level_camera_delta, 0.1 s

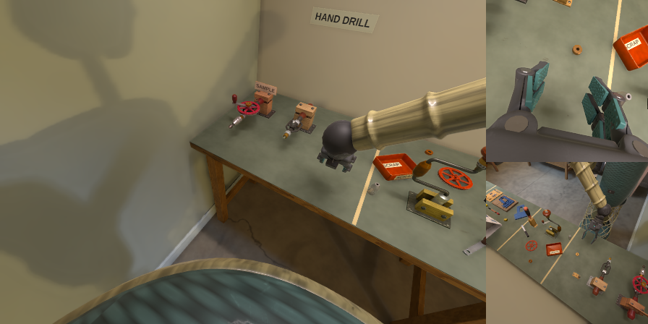R 315 507 482, 35 81 47, 82 -3 -57, 66. Base. Camera 1388, 0 73 68, 100 0 0

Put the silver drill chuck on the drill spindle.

R541500483485500511500 B500500500
